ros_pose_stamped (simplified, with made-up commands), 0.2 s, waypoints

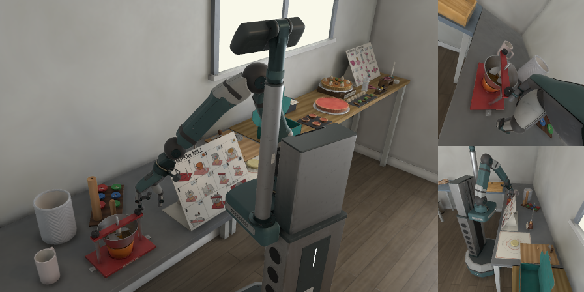R 225 448 152, -3 -8 -100, 37 92 -8, 29, tips 15 15 124, 16 75 125, 6 44 74. Base. Camera -878 866 1039, 74 -47 -48, -53 -85 2
pose: {position: {x: 0.2255, y: 0.4484, z: 0.1516}, orientation: {x: -0.191, y: -0.981, z: 0.042, w: 0.008}}
gripper: {position: 0.0295}
thumb: {thumb_x: 0.0153, thumb_y: 0.0147, thumb_z: 0.1244}
index: {index_x: 0.0156, index_y: 0.0748, index_z: 0.1251}
middle: {middle_x: 0.0057, middle_y: 0.0435, middle_z: 0.0740}
base: {forward: 0.0000, left: 0.0000, turn_left: 0.000}

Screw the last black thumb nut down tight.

pose: {position: {x: 0.2115, y: 0.4488, z: 0.1515}, orientation: {x: -0.195, y: -0.980, z: 0.043, w: 0.009}}
gripper: {position: 0.0300}
thumb: {thumb_x: 0.0154, thumb_y: 0.0140, thumb_z: 0.1244}
index: {index_x: 0.0156, index_y: 0.0778, index_z: 0.1251}
middle: {middle_x: 0.0057, middle_y: 0.0434, middle_z: 0.0732}
base: {forward: -0.0001, left: 0.0000, turn_left: 0.000}
